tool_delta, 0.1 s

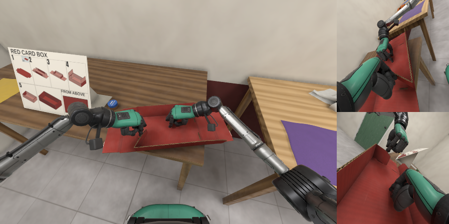R 14 494 350, -39 92 2, -92 -39 5, 0, tips 21 44 80, 17 51 125, 6 43 75, -10 40 66, -23 39 60. L -115 437 271, 14 99 7, -89 16 -44, 0, tips 21 -44 80, 17 -47 124, 6 -43 74, -10 -40 66, -22 -39 60. Base. Head 0 42. Camera 1306, 0 75 66, 100 0 0

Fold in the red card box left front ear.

R502495510502501500500t500500500i500501500m500500500r500500500l500500501 L503498501500500500500t501500501i500500501m500500500r500500500l500500500 B500500500 E499500
